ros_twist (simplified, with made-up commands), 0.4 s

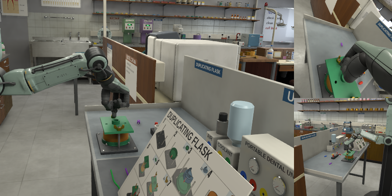R 376 -280 109, 0 -1 -100, 97 -25 0, 0, tips 27 53 97, 22 61 150, 8 53 90, -13 48 80. Base. Camera -638 -717 465, 93 28 -25, 29 -96 3

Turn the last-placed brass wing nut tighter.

twist: {linear: {x: 0.012, y: 0.039, z: 0.000}, angular: {x: 0.00, y: -0.02, z: -0.56}}
gripper: {position: 0.000}
thumb: {thumb_x: 0.000, thumb_y: 0.000, thumb_z: 0.000}
index: {index_x: 0.002, index_y: -0.004, index_z: -0.003}
middle: {middle_x: 0.000, middle_y: 0.000, middle_z: 0.000}
ring: {ring_x: 0.000, ring_y: 0.000, ring_z: 0.000}
cmd_vel: {linear: {x: -0.001, y: 0.000}, angular: {z: -0.005}}
